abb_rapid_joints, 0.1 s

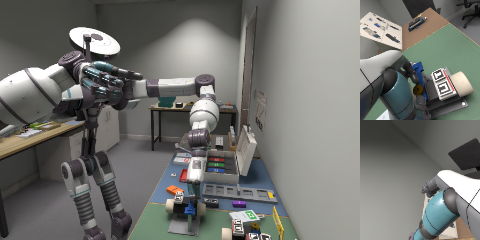R joints 73 65 -28 136 -150 85 -33, 669 -311 592, 87 46 -18, 44 -89 -13, 119, tips 21 -14 152, 30 130 154, 6 130 155. L joints 114 35 -120 104 76 -28 21, 679 0 100, 0 1 -100, -55 84 1, 19, tips 24 -31 133, 25 -86 135, 9 -55 93. Torso joints 521. Base. Camera 1140 -712 626, -58 78 -22, 80 60 0
T_ROB_R: MoveAbsJ [72.9,65.1,-28.4,135.6,-149.8,84.9,-33.2], vmax, fine, tool0;
T_ROB_R: g_MoveTo 119.0;
T_ROB_R: Set_thumb [21.3,-13.6,151.9];
T_ROB_R: Set_index [29.9,129.6,153.6];
T_ROB_R: Set_middle [5.8,130.2,154.5];
T_ROB_L: MoveAbsJ [114.1,34.6,-120.4,103.6,75.9,-27.6,21.0], vmax, fine, tool0;
T_ROB_L: g_MoveTo 19.1;
T_ROB_L: Set_thumb [24.2,-30.6,133.4];
T_ROB_L: Set_index [25.4,-85.8,135.0];
T_ROB_L: Set_middle [8.9,-54.6,93.1];
Set_torso [520.8];
Set_base [0.0,0.0,0.0];

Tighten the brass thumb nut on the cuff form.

T_ROB_R: MoveAbsJ [72.9,65.2,-28.3,135.6,-149.7,84.9,-33.2], vmax, fine, tool0;
T_ROB_R: Set_thumb [21.2,-13.5,151.9];
T_ROB_L: MoveAbsJ [111.1,35.9,-116.3,107.1,57.9,-35.9,45.7], vmax, fine, tool0;
T_ROB_L: g_MoveTo 19.4;
T_ROB_L: Set_thumb [24.2,-30.6,133.1];
T_ROB_L: Set_index [25.0,-86.0,135.1];
T_ROB_L: Set_middle [8.9,-54.6,92.7];
Set_base [-0.1,0.2,0.0];
